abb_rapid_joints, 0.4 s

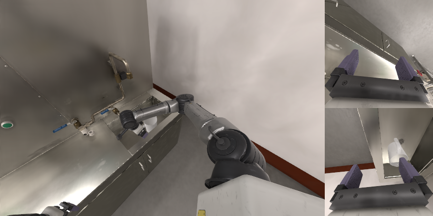R joints 42 58 -53 110 60 -106 155, 439 -375 926, -10 -24 -97, 93 -37 0, 94. L joints 70 27 -80 98 72 -93 69, 513 83 963, 0 0 -100, 0 100 0, 94. Torso joints 384. Base. Head -72 47. Camera 185 -75 1533, 22 -65 -73, -95 -32 0
T_ROB_R: MoveAbsJ [41.7,58.0,-52.6,110.5,59.8,-106.1,154.5], vmax, fine, tool0;
T_ROB_R: g_MoveTo 93.5;
T_ROB_L: MoveAbsJ [69.9,26.9,-79.9,98.0,72.4,-93.1,69.1], vmax, fine, tool0;
T_ROB_L: g_MoveTo 94.0;
Set_torso [384.1];
Set_base [0.0,0.0,0.0];
Set_head [-71.6,47.1];

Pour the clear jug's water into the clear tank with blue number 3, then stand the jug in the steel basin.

T_ROB_R: MoveAbsJ [41.6,57.9,-52.5,110.7,60.1,-106.4,154.8], vmax, fine, tool0;
Set_base [0.1,0.2,0.0];
Set_head [-71.5,47.1];
